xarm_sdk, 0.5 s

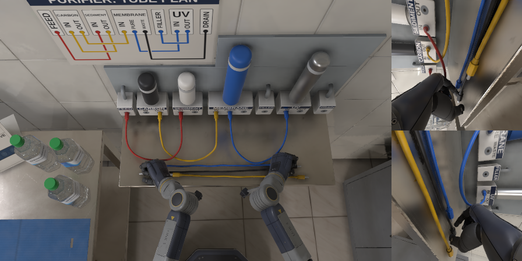R 525 -226 16, 8 -71 -70, 100 7 4, 10, tips 16 29 124, 15 65 126, 7 44 74, -10 40 66, -21 39 60. L 499 282 14, 1 71 -70, -100 -3 -5, 11, tips 15 -29 125, 15 -65 126, 6 -43 74, -10 -40 66, -21 -39 60. Base. Camera 253 106 1212, 32 0 -95, 0 -100 0
right.set_servo_cartesian([524.9, -226.5, 15.8, 176.5, 45.8, 91.5])
right.set_gripper_position(90)
right.move_thumb(15.5, 29.1, 123.9)
right.move_index(15.1, 65.0, 125.5)
right.move_middle(6.6, 43.6, 73.9)
right.move_ring(-9.6, 40.4, 65.7)
right.move_little(-21.0, 38.7, 60.1)
left.set_servo_cartesian([499.2, 282.4, 13.8, -176.3, 45.3, -85.5])
left.set_gripper_position(93)
left.move_thumb(14.7, -28.5, 124.6)
left.move_index(15.1, -65.0, 125.6)
left.move_middle(6.4, -43.2, 73.9)
left.move_ring(-9.9, -39.9, 65.8)
left.move_little(-21.4, -39.1, 59.6)
base.move(0.0, 0.0, 0.0)

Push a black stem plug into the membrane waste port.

right.set_servo_cartesian([524.8, -227.1, 13.2, 176.5, 45.8, 91.5])
right.move_thumb(15.8, 28.7, 123.9)
right.move_index(15.8, 64.9, 125.5)
right.move_middle(6.5, 43.6, 74.1)
right.move_ring(-9.6, 40.5, 65.5)
right.move_little(-20.8, 38.6, 60.1)
left.set_servo_cartesian([500.1, 273.3, 13.9, -176.4, 45.3, -85.6])
left.set_gripper_position(90)
left.move_thumb(15.0, -28.6, 124.6)
left.move_index(14.8, -65.3, 124.8)
left.move_middle(6.3, -43.2, 73.6)
left.move_little(-21.4, -39.5, 59.1)
base.move(-0.1, 0.0, 0.0)
